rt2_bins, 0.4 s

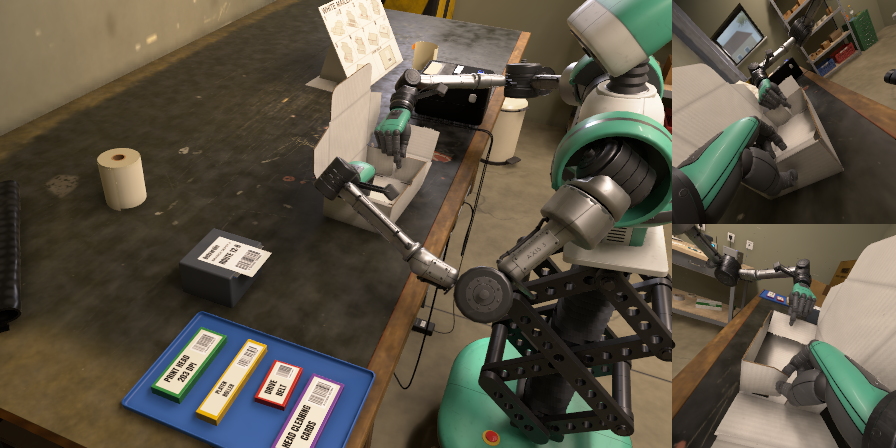R 481 -67 54, -28 32 -91, 22 94 26, 0, tips 15 44 123, 16 55 125, 7 45 62, -10 43 56, -22 42 51. L 499 157 69, 2 -36 -93, -3 93 -36, 19, tips 15 -23 124, 15 -71 125, 6 -43 74, -10 -40 66, -22 -39 60. Base. Camera 204 1149 748, 27 -76 -59, -93 -37 5

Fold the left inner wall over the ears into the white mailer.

0 128 128 128 128 128 128 255 128 128 128 128 128 128 128 128 128 128 128 128 128 128 128 128 126 126 165 128 121 206 128 128 128 128 128 128 128 128 128 128 128 128 128 128 128 128 128 128
